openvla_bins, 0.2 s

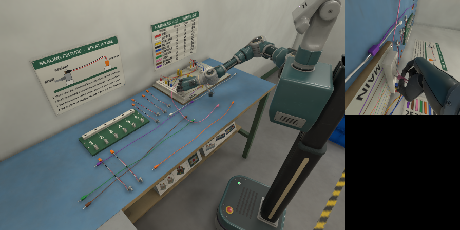R 40 -171 1350, -59 -1 80, -74 39 -54, 0, tips 19 36 106, 20 55 108, 7 46 62, -10 44 55, -23 42 50. Base. Camera 1608, -1 -76 -65

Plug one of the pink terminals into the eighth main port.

128 128 128 128 128 128 0 128 127 129 128 128 128 128 128 128 128 128 128 128 128 128 128 128 128
